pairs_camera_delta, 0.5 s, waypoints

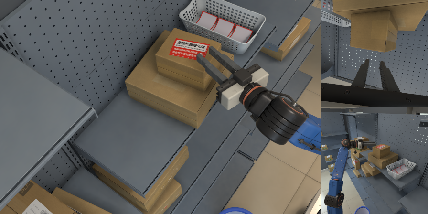R 126 -140 998, -55 -63 55, -83 50 -27, 32. Camera 2279, -11 -54 -84

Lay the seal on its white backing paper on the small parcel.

position x=+69 y=+60 z=-48 rotation rx=-0.1 ry=+0.2 rz=-0.2 grip=+89
